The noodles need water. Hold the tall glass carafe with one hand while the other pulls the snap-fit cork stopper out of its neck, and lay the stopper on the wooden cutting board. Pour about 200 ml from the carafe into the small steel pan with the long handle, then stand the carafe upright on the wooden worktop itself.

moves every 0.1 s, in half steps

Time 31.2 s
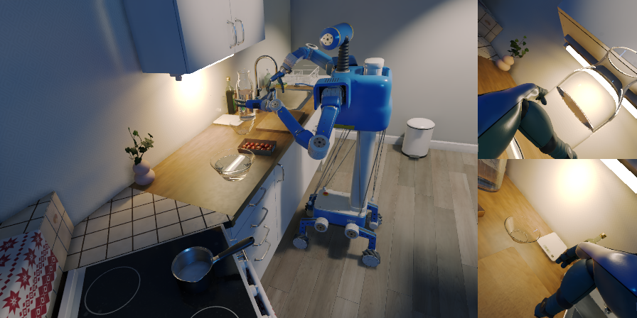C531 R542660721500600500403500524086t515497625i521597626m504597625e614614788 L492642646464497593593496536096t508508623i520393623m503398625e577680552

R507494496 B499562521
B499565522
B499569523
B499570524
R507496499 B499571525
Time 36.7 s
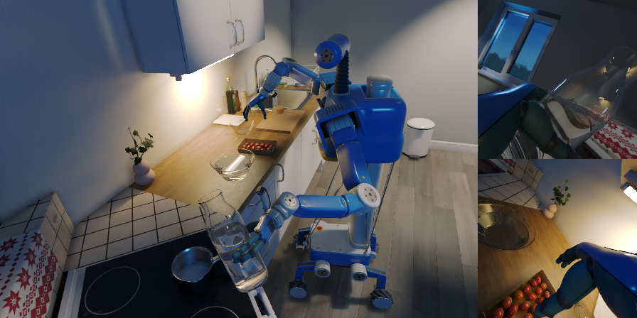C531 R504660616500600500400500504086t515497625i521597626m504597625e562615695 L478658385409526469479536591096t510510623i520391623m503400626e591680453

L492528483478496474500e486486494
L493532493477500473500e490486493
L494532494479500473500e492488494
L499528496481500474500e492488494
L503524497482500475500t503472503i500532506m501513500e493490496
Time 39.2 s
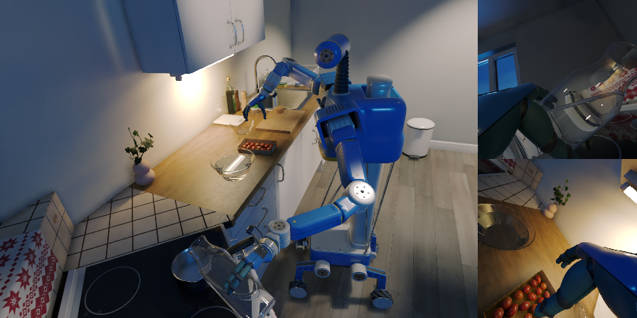C531 R504660616500600500400500504086t515497625i521597626m504597625e562614695 L474685377432554450510574567096t510510622i522394624m504400626e587675451

L503468503486500485500
L503468503488500484500t506463504i499529504m500519498
L506468506488500484500
L507468507488500484500t505461504i499529503m500520498
L508470509488500487500
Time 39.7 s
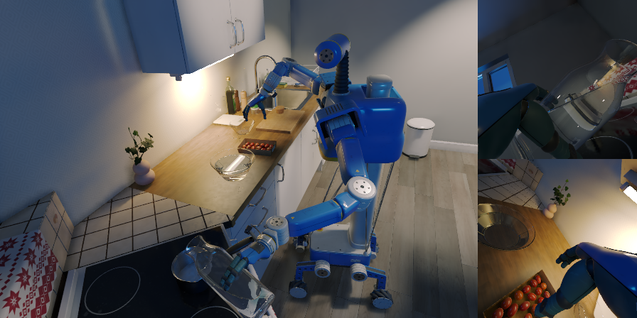C531 R504660616500600500400500504086t515497625i521597626m504597625e562614695 L473681376440557445520578559096t514514622i520400625m504403626e586669449

L508472509489500488500i500526502m500519498
L508474509490500490500e496480493
L507478507492500491500e494482494
L508482509494500494500e496488496
L508484509496500496500e494494497
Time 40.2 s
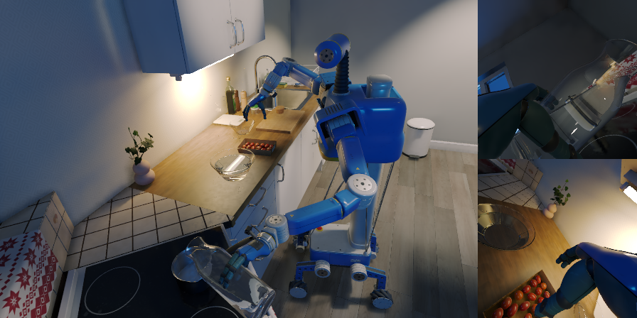C531 R504660616500600500400500504086t515497625i521597626m504597625e562614695 L474680376444558441526580554096t514514622i520402625m504403626e586666447

Le494494497
L505484509
hold
hold
hold
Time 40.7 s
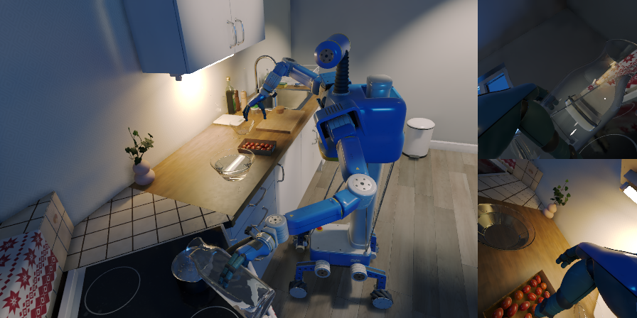C531 R504660616500600500400500504086t515497625i521597626m504597625e562614695 L473680376444558441526580553096t515514622i520402625m504404626e586666447

hold
L508482509
L507480510
hold
hold
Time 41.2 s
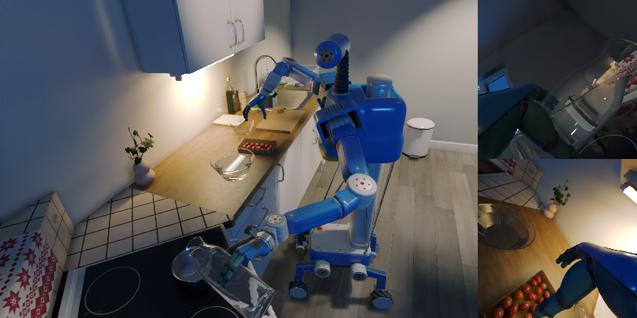C531 R504660616500600500400500504086t515497625i521597626m504597625e562614695 L473680376444558441526580553096t515514622i520402625m504404626e586666447

hold
hold
hold
hold
hold
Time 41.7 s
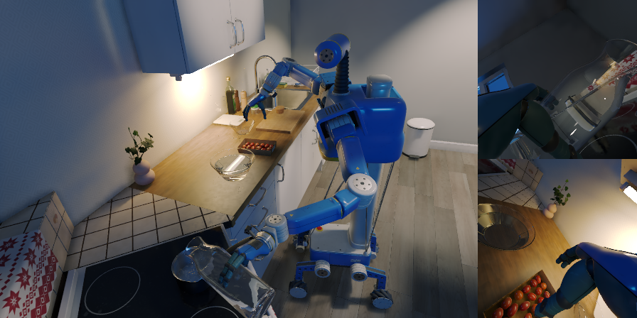C531 R504660616500600500400500504086t515497625i521597626m504597625e562614695 L473680376444558441526580553096t515514622i520402625m504404626e586666447

hold
hold
hold
hold
hold
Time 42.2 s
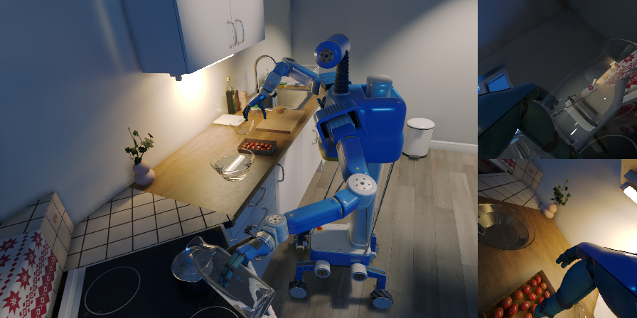C531 R504660616500600500400500504086t515497625i521597626m504597625e562614695 L473680376444558441526580553096t515514622i520402625m504404626e586666447

hold
hold
hold
hold
hold
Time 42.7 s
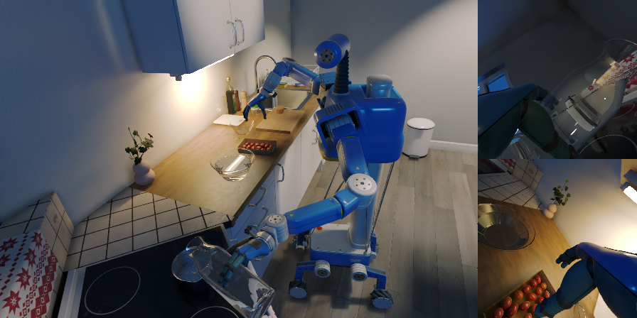C531 R504660616500600500400500504086t515497625i521597626m504597625e562614695 L473680376444558441526580553096t515514622i520402625m504404626e586666447

L507482507
L507482507499500499500
L507480507
hold
L508482509499500499500
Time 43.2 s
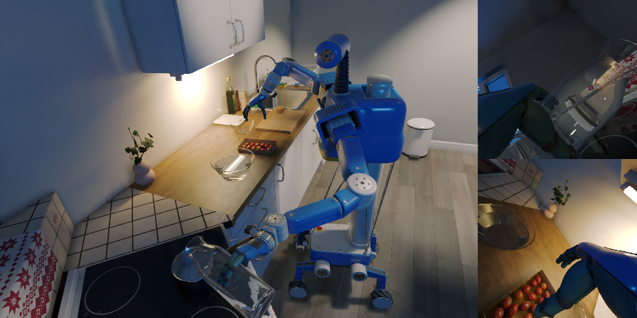C531 R504660616500600500400500504086t515497625i521597626m504597625e562614695 L473679376444558441527580553096t515514622i520402625m504404626e586665447

hold
hold
hold
hold
hold
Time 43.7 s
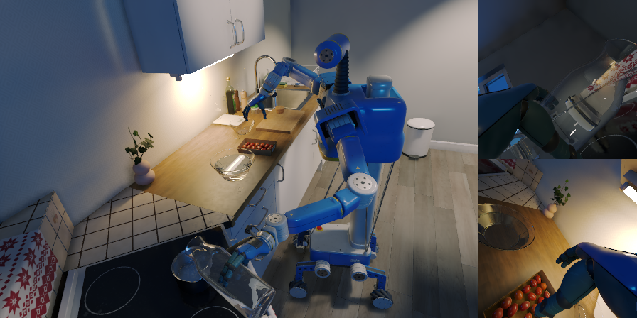C531 R504660616500600500400500504086t515497625i521597626m504597625e562614695 L474679376444558440527580553096t515514622i520402625m504404626e586665447

hold
hold
hold
hold
hold
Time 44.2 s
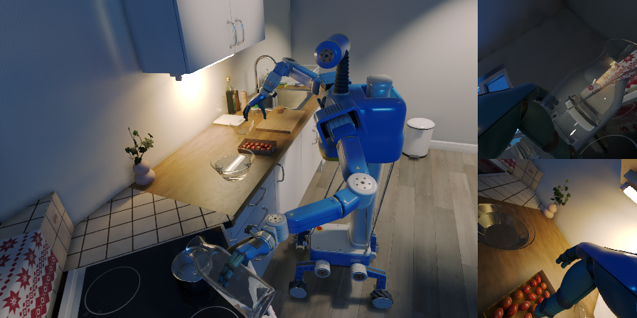C531 R504660616500600500400500504086t515497625i521597626m504597625e562614695 L474679376444558440527580553096t515514622i520402625m504404626e586665447

hold
hold
hold
L507488507501500501500
L507492507503500503500
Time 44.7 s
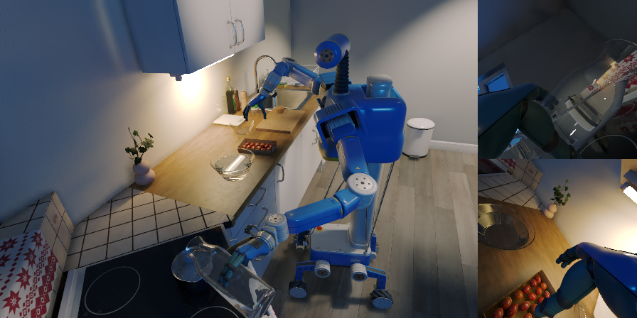C531 R504660616500600500400500504086t515497625i521597626m504597625e562614695 L474680376444558441526580554096t515514622i520402625m504404626e586665447

L507498507506500506500e493514504
L507504507507500510500e491520505
L507510507510500513500e491526508
L507510510512500516500e491532511
L510488513516500520500e497520506
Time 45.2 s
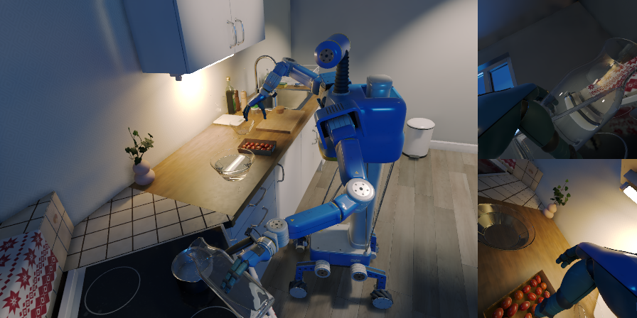C531 R504660616500600500400500504086t515497625i521597626m504597625e562614695 L473685376437557446517577562096t515514622i520402625m504404626e586672450

L511462517519500526500e506508503
R507496507 L512446519519500529500e506504500
L511446520519500529500e504504502
L511448520521500527500e504506502
L509448519521500527500e503506503
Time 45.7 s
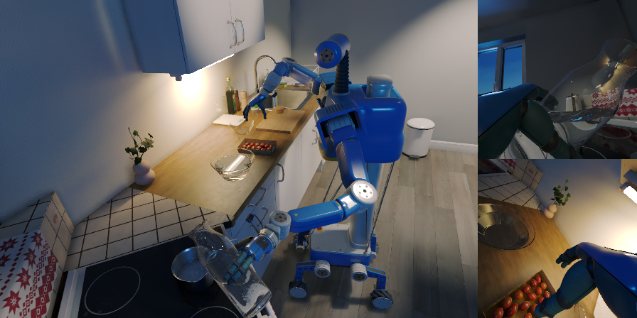C531 R504660616500600500400500504086t515497625i521597626m504597625e562614695 L474676380424548457498565576096t514514622i520402625m504404626e588675451

L512450519521500527500e503508503
L512446519519502529500e503508503
L515444522519502529500e503508503
L516438523519500529500e503504503
L518436525519500529500e503504503
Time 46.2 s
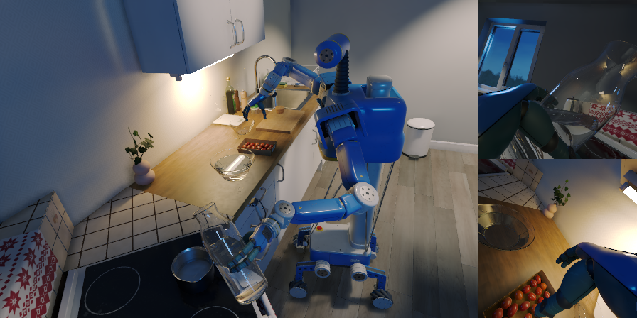C531 R504660616500600500400500504086t515497625i521597626m504597625e562614695 L476664383412534465483546587096t512514622i520402625m503403626e590678452

L518434527518500527500e501504501
L516438534518502525500e504504502
L510442543518506522500e504502502
L499456557515512516500e506500500
L488464572511518512500e504498499
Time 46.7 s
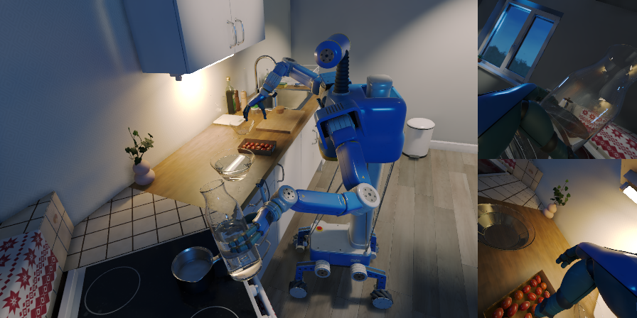C531 R504660616500600500400500504086t515497625i521597626m504597625e562614695 L476653394405521475481527594096t510513622i520402625m503403626e591680453

L478476584508522506500e506496497
L471482594508526503500e504492496
L468486600508528500500e503490494
L468486600507530502500e500488494
L468486600507530502500e496488493
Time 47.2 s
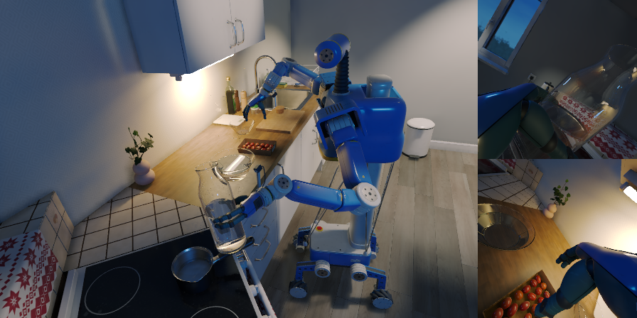C531 R504660616500600500400500504086t515497625i521597626m504597625e562614695 L466652418402519500504519598096t509513622i520402625m503403626e592679453

L469486595507528502500e492488494
L468486597507528502500e486486494
L468486597507528502500e485484493
L468488597507528502500e479484492
L468488597507528502500e475486494
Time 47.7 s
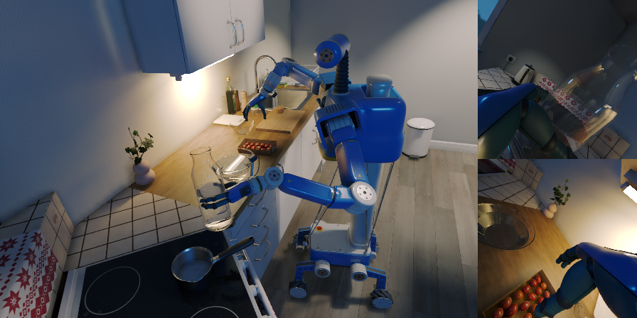C531 R504660616500600500400500504086t515497625i521597626m504597625e561614695 L456652444405516526528512595096t508513622i520402625m503402626e588678452

L468488597507530502500e472484494
L468488597507530502500e468484495
L466488595507528502500e463482496
L466486595507528502500e459482498
L468488594507528502500e458482499
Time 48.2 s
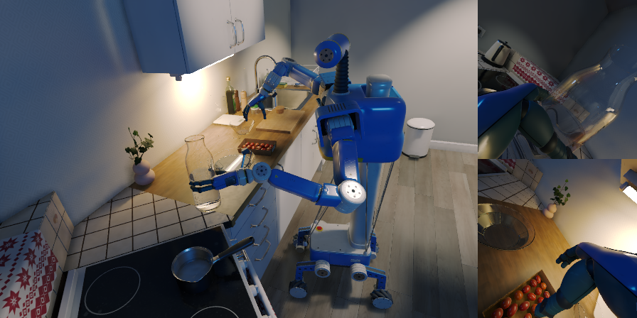C531 R504660616500600500400500504086t515497625i521597626m504597625e561614695 L446652469415512551552506585096t508513622i520402625m503402625e579675452

L466488595507528502500e453482500
L465488597507528502500e449480502
L465488597507528502500t509458505i500525501m501520498e446480504
L466488595507528502500e446478507
L468486597507528502500e442476511
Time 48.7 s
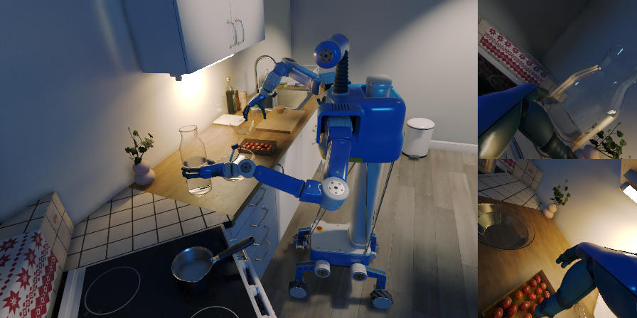C531 R504660616500600500400500504086t515497625i521597626m504597625e561614695 L436652495430506571572501570096t509512622i519402624m502402625e566672453

L465488597507528502500e436474514
L465488597507528502500e433472517
L465488597507528502500e433466519
L465486594508528503500e429460524
L468486585507526502500e434456524
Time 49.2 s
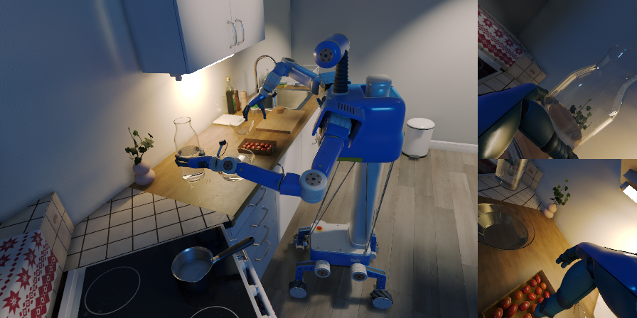C531 R504660617500600500400500504086t515497625i521597626m504597625e561614695 L426653520451500587587498549096t509512622i519401624m502401625e549666459

L475486573507520502500e441456523
L484484553504514502500
L493486534501510501500
L501484516t507460505m502522499
hold
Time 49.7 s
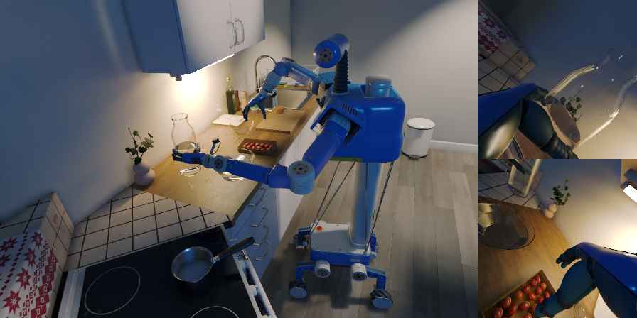C531 R504660617500600500400500504086t515497625i521597626m504597625e561614695 L422652530460497592592497540096t509512622i519401624m502401625e540658462

hold
hold
L507488504
hold
L508488503
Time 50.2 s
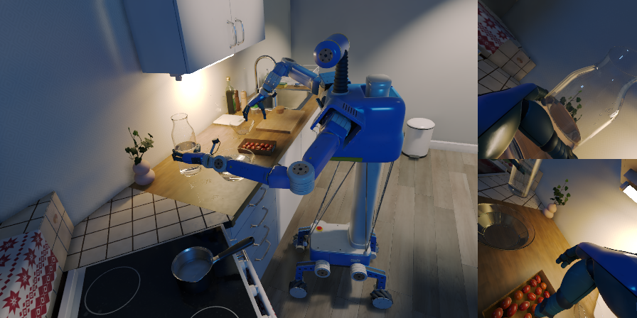C531 R504660617500600500400500504086t515497625i521597626m504597625e561614694 L422652530460497591591497540096t508513622i519401624m502401625e540658462

L510488502
hold
L508488503
hold
hold
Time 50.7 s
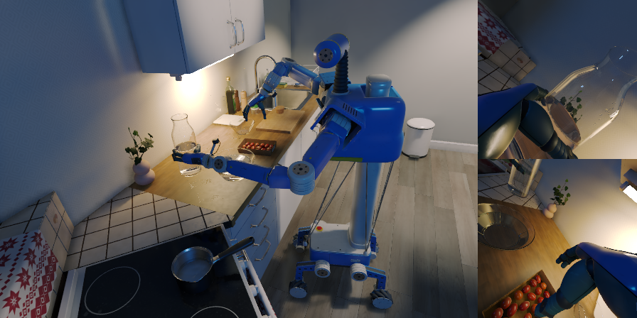C531 R504660617500600500400500504086t515497625i521597626m504597625e561614695 L422652530460497591591497540096t508513622i519401624m502401625e540658462

L510498504
L510508504
L507528504
L507538504
L507558504
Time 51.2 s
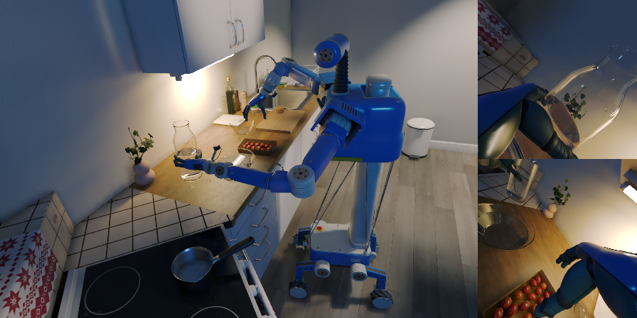C531 R504660617500600500400500504086t515497625i521597626m504597625e561614695 L422662530460497591592497540096t508513622i519401624m502401625e540663464

L507566504
L507568504
L508562506499502501500
L508550506
L507540504497500500500
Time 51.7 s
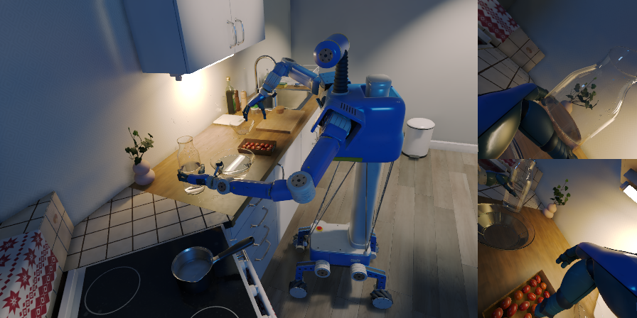C531 R504660617500600500400500504086t515497625i521597626m504597625e561614695 L422681530460497592592498540096t508513622i520401624m502401625e541672467

L507526504
L508514503
L508502503
L508498503
Lt506460505i500527502
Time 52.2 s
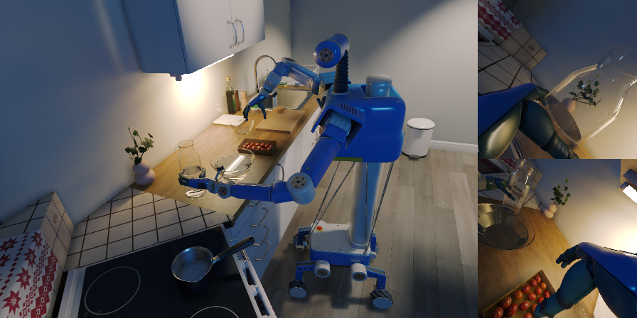C531 R505660617500600500400500504086t515497625i521597626m504597625e561614695 L422685531460498592592498540096t510513622i520401624m503401625e541675469

hold
hold
L504500502t503470505i500520502m502516499
L506500500501500501500t501490502i500507501m501506500
L506498500t499501499i500499500m500499500
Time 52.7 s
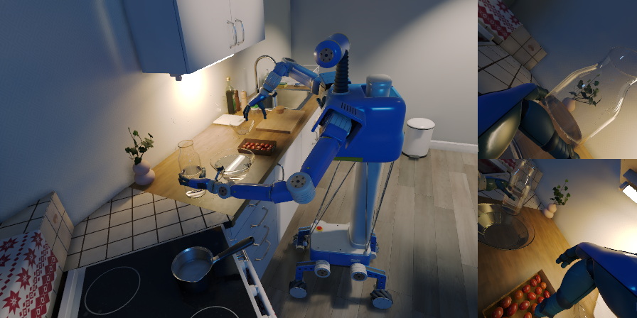C531 R505660617500600500400500504086t515497625i521597626m504597625e561614694 L422685531460497592592498539096t511513622i521400624m503400625e540675469

Lt499504498i500497500m500497500
Lt499507497m500495501
Lt502513493i500481491m500480492
Lt505518488i500476485m501479488
Lt506512493m501484490
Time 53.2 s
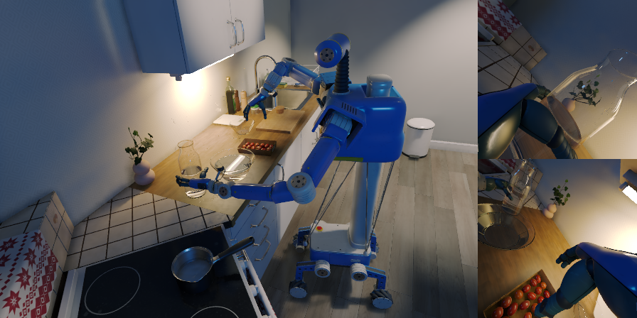C531 R505660617500600500400500504086t515497625i521597626m504597625e561614694 L423685531460497592592498540096t513530613i520378614m503380617e541675469

Lt503504497i501493494m501492494
Li501501500
hold
Lt498500499i500502502
Lt500500499
